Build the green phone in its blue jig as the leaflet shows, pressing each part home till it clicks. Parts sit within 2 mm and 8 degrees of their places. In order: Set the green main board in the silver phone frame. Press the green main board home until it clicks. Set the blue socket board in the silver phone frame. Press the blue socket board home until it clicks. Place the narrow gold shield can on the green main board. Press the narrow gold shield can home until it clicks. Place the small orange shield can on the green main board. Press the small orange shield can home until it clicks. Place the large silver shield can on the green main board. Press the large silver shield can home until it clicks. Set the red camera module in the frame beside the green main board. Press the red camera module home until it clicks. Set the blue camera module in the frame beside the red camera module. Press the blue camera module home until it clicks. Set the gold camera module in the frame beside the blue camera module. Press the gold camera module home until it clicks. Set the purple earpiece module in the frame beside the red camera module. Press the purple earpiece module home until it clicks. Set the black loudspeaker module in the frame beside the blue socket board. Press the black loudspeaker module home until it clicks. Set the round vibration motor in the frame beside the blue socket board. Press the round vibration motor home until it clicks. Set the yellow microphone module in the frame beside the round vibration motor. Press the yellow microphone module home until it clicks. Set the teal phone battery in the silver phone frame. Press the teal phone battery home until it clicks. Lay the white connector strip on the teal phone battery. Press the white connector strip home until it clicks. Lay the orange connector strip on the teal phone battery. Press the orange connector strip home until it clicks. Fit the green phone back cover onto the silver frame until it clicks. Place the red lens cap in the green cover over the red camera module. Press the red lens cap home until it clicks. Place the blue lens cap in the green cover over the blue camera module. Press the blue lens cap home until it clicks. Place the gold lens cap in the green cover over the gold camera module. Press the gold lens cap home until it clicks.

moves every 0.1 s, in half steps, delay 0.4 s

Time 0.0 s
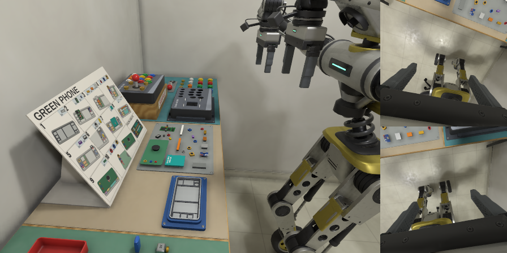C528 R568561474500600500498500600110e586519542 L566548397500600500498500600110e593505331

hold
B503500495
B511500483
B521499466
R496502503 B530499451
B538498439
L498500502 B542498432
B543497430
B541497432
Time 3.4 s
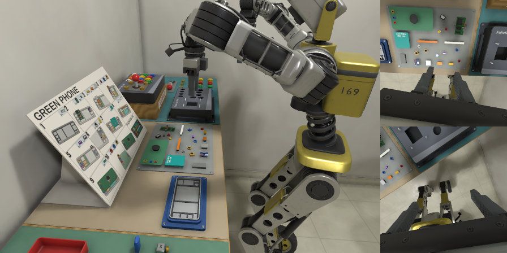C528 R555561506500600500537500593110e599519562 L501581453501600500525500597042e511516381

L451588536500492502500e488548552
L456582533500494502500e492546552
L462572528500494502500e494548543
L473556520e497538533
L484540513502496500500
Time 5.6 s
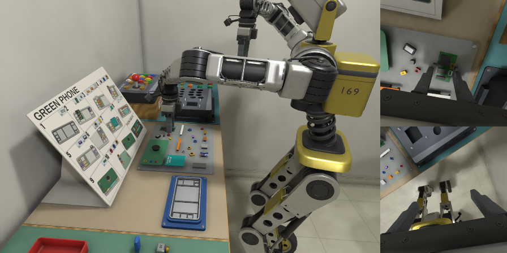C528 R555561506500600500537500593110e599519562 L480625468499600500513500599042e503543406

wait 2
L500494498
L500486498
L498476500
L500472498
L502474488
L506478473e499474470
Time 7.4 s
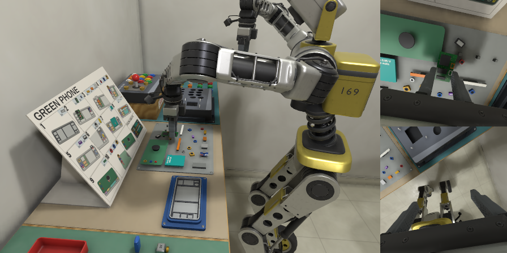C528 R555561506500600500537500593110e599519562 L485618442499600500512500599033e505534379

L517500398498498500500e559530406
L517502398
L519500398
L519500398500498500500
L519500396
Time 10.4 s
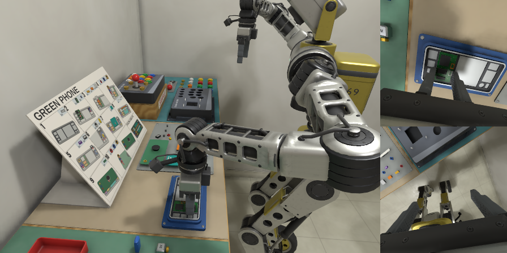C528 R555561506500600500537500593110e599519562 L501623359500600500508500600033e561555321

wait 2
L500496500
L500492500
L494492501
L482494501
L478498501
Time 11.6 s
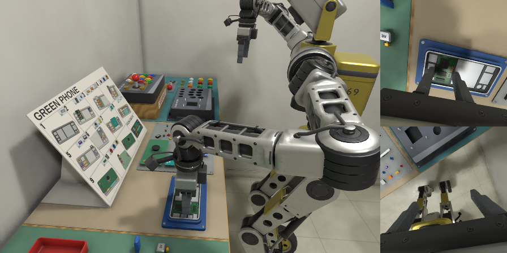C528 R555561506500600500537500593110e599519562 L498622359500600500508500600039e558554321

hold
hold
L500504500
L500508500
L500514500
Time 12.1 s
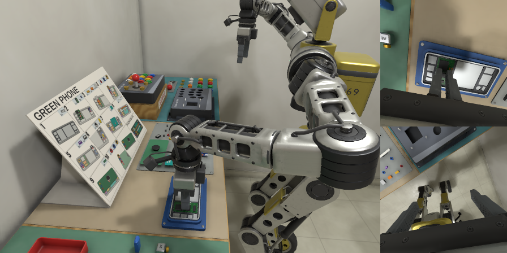C528 R555561506500600500537500593110e599519562 L498622359500600500508500600000e558554321

L500518500
L500524500
L500530500
L500530500
hold
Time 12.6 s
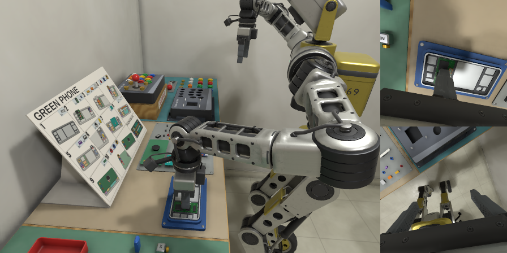C528 R555561506500600500537500593110e599519562 L498622359500600500508500600000e558554321

hold
L502508500
L502486500502502498537
L503476508500510500500
L505472517500520502500
L506482529500530500500
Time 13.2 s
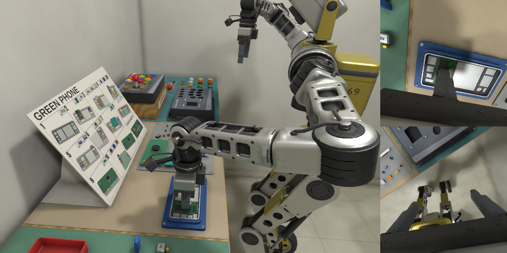C528 R556561507500600500537500593110e599519562 L498623359499600499508501600000e557554321

L508490539500536500500
L511496549500538500500
L515498556500538500500
L515500558500540500500
L513500559500540500500
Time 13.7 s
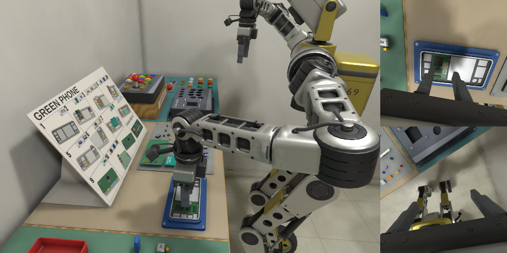C528 R555561506500600500537500593110e599519562 L499618363500600500521500598037e557554322

L513500557500538500500
L515500556502538500500
L515500558502538500500
L515500558500538500500
L513500559500538500500
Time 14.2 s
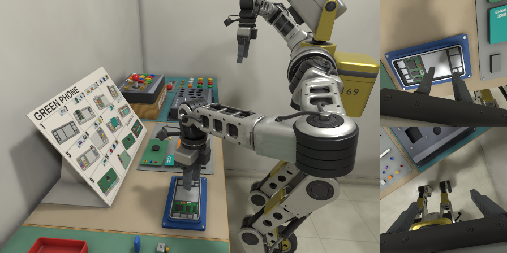C528 R555561506500600500537500593110e599519562 L502618377500600499554501584037e549551324

L513500557500538500500e452480532
L515502556500540500500e452476533
L515500556500540500500
L515500556500538500500
L515500558502538500500
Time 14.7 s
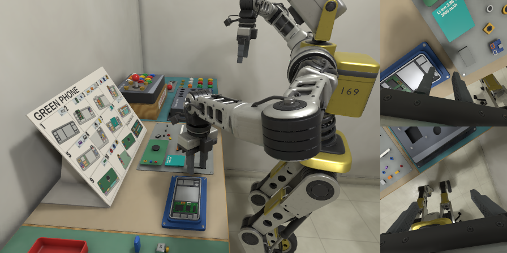C528 R555561506500600500537500593110e599519562 L506618393499600500580501560037e538547330

L515500558502538498500
L513500557500538500500
L512500551500536500500
L510500541500532500500
L506500529500524500500
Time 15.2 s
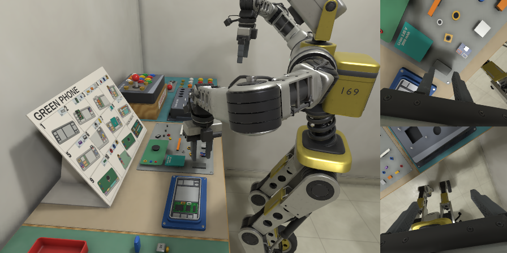C528 R555561506500600500537500593110e599519562 L509618408499600500596501528037e525543340

L505500519500516500500
L503500510502508500500
L500500502
L500500500500500500500
hold
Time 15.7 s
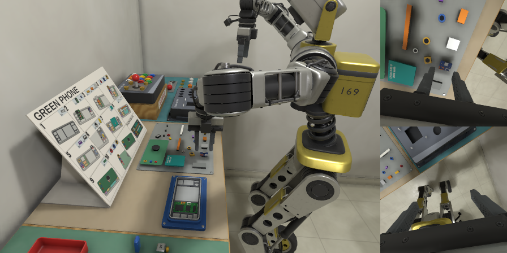C528 R555561506500600500537500593110e599519562 L512618420500600500600500498037e515540351

L500500500
L500502498
L500512498500502500500
L502522500500504500500
L502526500500504500500e495504507
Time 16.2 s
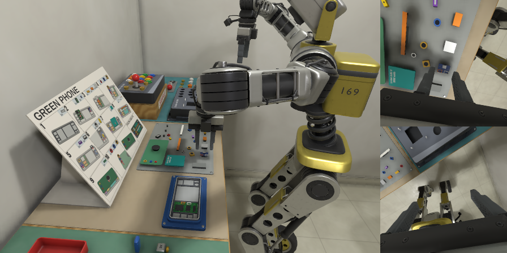C528 R555561506500600500537500593110e599519562 L513618421500600500600500494037e515540352

L500524500
L498516502
L500510500
hold
L500502500
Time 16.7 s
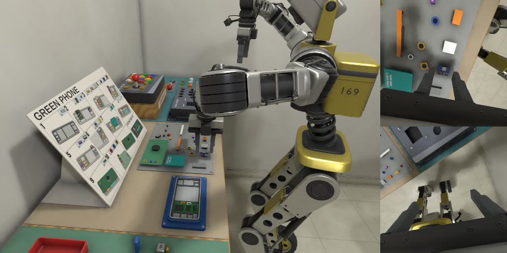C528 R555561506500600500537500593110e599519562 L513621421500600500600500492037e514542353

L500500500500500500480
L500500500
hold
hold
hold
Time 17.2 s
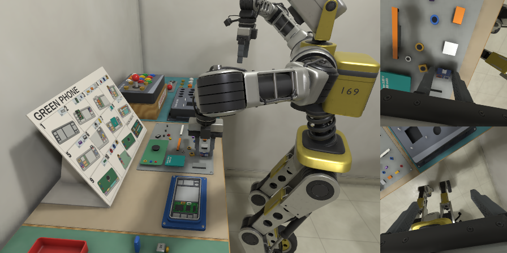C528 R555561506500600500537500593110e599519562 L513624421500600500600500492037e514542354

hold
L500488500
L500476498
L497474490
L492482477
L483488456
L479492439
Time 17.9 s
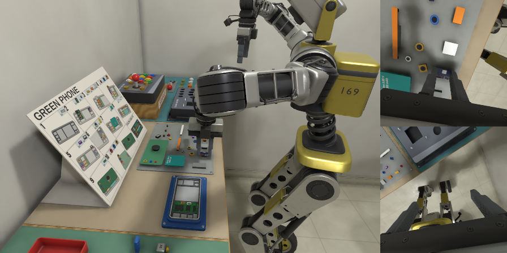C528 R555561506500600500537500593110e599519562 L513623421500600500600500492027e514542354

L473496425
L471500415
L469502414
L469502416
L473502425
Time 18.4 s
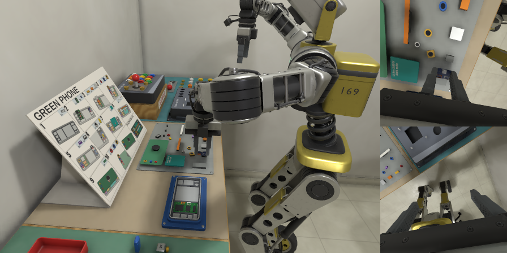C528 R555561506500600500537500593110e599519562 L510618412500600500600500492027e521542344

L478506437
L483510454
L490514471
L494516487
L497516496
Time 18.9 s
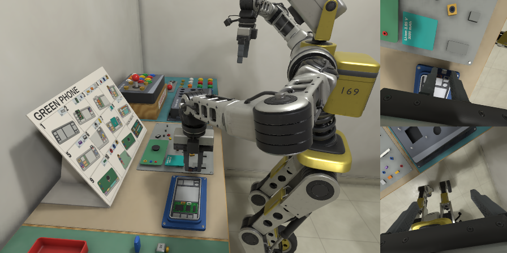C528 R555561506500600500537500593110e599519562 L502619391500600500600500492027e537547330

L500512500
L500508500
hold
hold
hold
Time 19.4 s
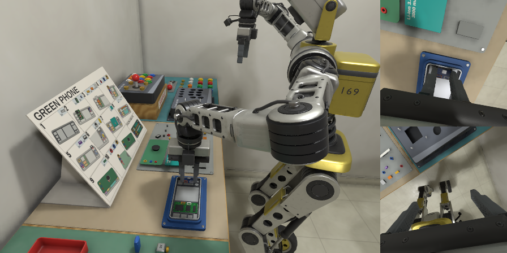C528 R555561506500600500537500593110e599519562 L499622384500600500600500492027e541548328

L500500500500500500510
L500500500500500500506
hold
hold
L500496500
L500490500
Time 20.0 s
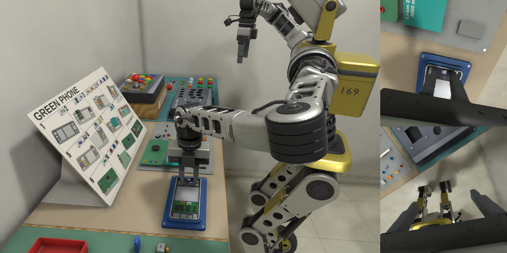C528 R555561506500600500537500593110e599519562 L499623384500600500600500492028e541549328

L500490500
L500494500
hold
hold
L498500500500500500467
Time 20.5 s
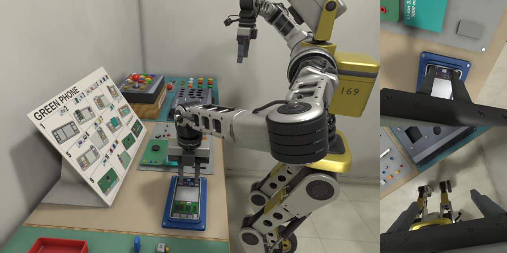C528 R555561506500600500537500593110e599519562 L500622384500600500600500492033e541548328

hold
hold
hold
hold
L500504500
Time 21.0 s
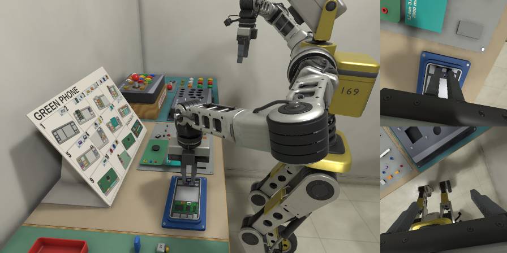C528 R555561506500600500537500593110e599519562 L499621384500600500600500492001e541548328

L500510500
L500516500
L502518500
L502524498
L502526498
L502526498
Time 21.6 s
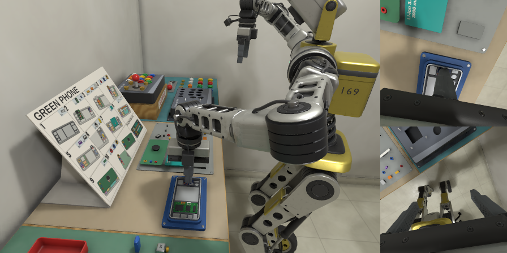C528 R555561506500600500537500593110e599519562 L499622384500600500600500492000e541548328

hold
hold
L502506498
L502486500500498498531
L503476508500490500500
L505476519500480500500
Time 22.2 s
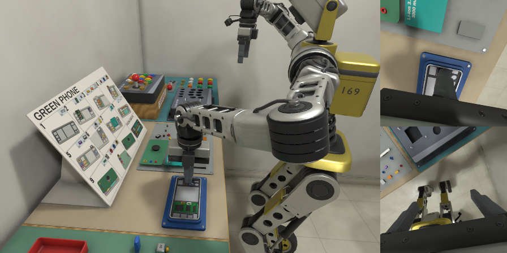C528 R556561506500600500537500593110e599519562 L499623384499600500600501492000e541548328

L507486535500470500500
L510492551500464500500
L514496563500462500500
L517500570500462500500
L515502573500460500500e442482547
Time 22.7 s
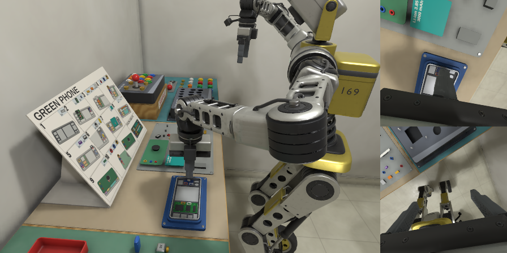C528 R555561506500600500537500593110e599519562 L500619386500600500600500502000e541548328

L515500573500460500500e441480553
L515498571502460500500
L517500570502460500500
L515502571500460500500
L515500573500460500500
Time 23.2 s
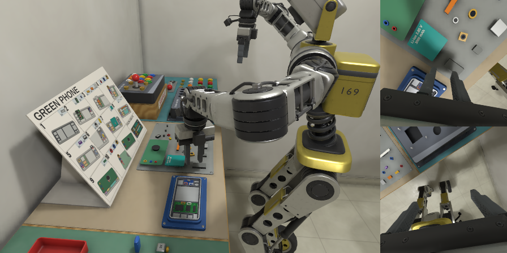C528 R555561506500600500537500593110e599519562 L503618404499600499593501536031e528545337

L515500573502460500500e458490569
L515500571502460500500
L515500571500460500500
L515500571500460500500
L515500573502460500500
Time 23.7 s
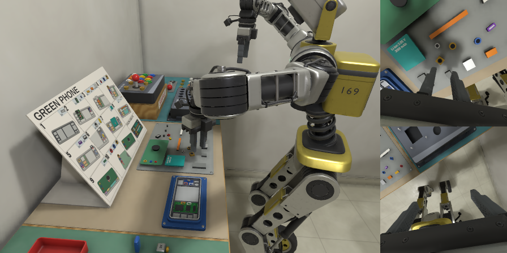C528 R555561506500600500537500593110e599519562 L508618423499600499574501567031e515542352

L517500570502460500500
L517500570500460500500e482498571
L514500569500460500500e487498573
L512500563502462500500e491500562
L512500553502466500500
